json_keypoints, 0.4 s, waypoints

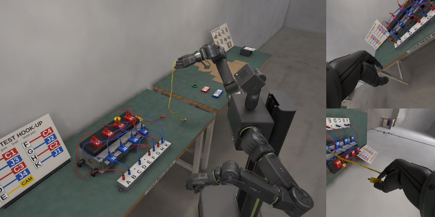R 449 -175 533, 75 -46 -48, 55 83 6, 3, tips 14 28 105, 13 50 106, 6 37 53, -8 36 47, -18 35 43. L 380 426 234, 30 12 -95, -92 29 -25, 15, tips 13 -20 105, 13 -59 106, 6 -37 62, -8 -34 55, -18 -33 50. Base. Camera 491 1095 1137, 2 -82 -58, -100 -3 1
{"right": {"points": [359.5, -119.5, 590.3, 442.8, -184.2, 532.0, 455.4, -165.3, 533.3], "thumb": [13.6, 28.4, 104.5], "index": [13.1, 50.0, 105.5], "middle": [5.8, 37.4, 52.8], "ring": [-8.4, 36.3, 47.1], "little": [-18.1, 34.7, 42.9]}, "left": {"points": [344.4, 412.2, 347.8, 363.9, 431.6, 229.7, 396.3, 421.3, 238.5], "thumb": [12.5, -20.1, 104.7], "index": [12.8, -58.8, 105.5], "middle": [5.5, -37.1, 61.7], "ring": [-8.1, -33.9, 55.2], "little": [-18.3, -32.6, 50.1]}, "base": [0.0, 0.0, 0.000]}

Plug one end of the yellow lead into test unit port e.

{"right": {"points": [390.6, -53.0, 567.1, 471.9, -117.3, 505.9, 483.3, -101.0, 507.1], "thumb": [13.9, 41.3, 100.1], "index": [15.4, 38.5, 101.6], "middle": [5.8, 37.0, 53.5], "ring": [-8.5, 36.5, 47.0], "little": [-17.7, 34.3, 43.2]}, "left": {"points": [344.3, 412.3, 347.8, 364.0, 431.6, 229.8, 396.1, 421.3, 238.6], "thumb": [12.6, -20.2, 104.7], "index": [12.8, -58.6, 105.5], "middle": [5.5, -37.2, 61.0], "ring": [-8.1, -33.9, 55.4], "little": [-17.3, -32.3, 49.6]}, "base": [0.1, -0.1, 0.000]}
